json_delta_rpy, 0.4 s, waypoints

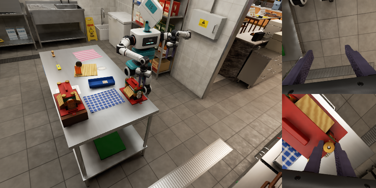R 580 -370 159, 0 0 -100, 81 59 0, 28. L 372 125 266, 0 0 -100, -1 100 0, 80. Base. Camera 1503 -1068 1005, -62 47 -63, 54 84 10

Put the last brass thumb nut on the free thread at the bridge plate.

{"right": {"position": {"x": 0.3, "y": 0.1, "z": -2.1}, "rotation": {"roll": 0.0, "pitch": 0.0, "yaw": -54.3}, "grip": 0.19}, "left": {"position": {"x": 0.1, "y": -0.1, "z": 0.0}}, "base": {"forward": 0.0, "left": 0.2, "turn_left": 0.0}}
